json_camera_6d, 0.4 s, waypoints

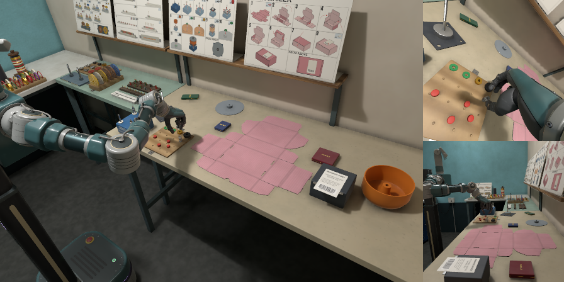R -161 -56 1360, 10 80 60, 65 -51 57, 26, tips 15 27 125, 24 67 125, 6 67 125, -10 40 66, -22 40 59. Base. Camera 834, -9 -80 -60
{"arm": {"position": [-0.161, -0.056, 1.360], "rotation": [-0.757, -0.332, 0.563, 0.646, -0.507, 0.570], "gripper": 0.026, "thumb": [0.015, 0.027, 0.125], "index": [0.024, 0.067, 0.125], "middle": [0.006, 0.067, 0.125], "ring": [-0.010, 0.040, 0.066], "little": [-0.022, 0.040, 0.059]}, "base": [0.000, 0.000, 0.000]}

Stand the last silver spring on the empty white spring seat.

{"arm": {"position": [-0.149, -0.044, 1.364], "rotation": [-0.755, -0.333, 0.564, 0.648, -0.509, 0.567], "gripper": 0.026, "thumb": [0.015, 0.026, 0.125], "index": [0.024, 0.068, 0.125], "middle": [0.006, 0.068, 0.125], "ring": [-0.010, 0.040, 0.065], "little": [-0.022, 0.040, 0.059]}, "base": [0.000, 0.000, 0.000]}
